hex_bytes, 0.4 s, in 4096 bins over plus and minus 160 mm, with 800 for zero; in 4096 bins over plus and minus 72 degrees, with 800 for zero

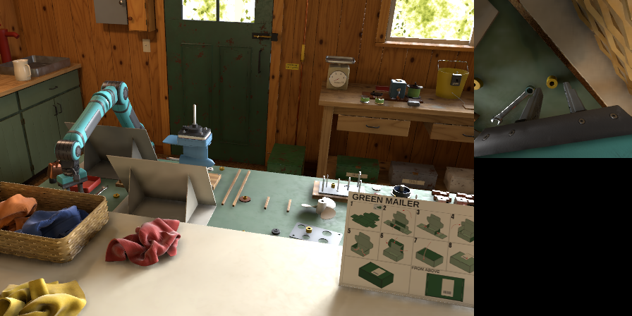R -675 915 1565, 0 100 0, -68 0 -73, 42. Base. Camera 967, 1 41 91, 100 -2 0

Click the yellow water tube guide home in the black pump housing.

80C8019428008008009F2800800800
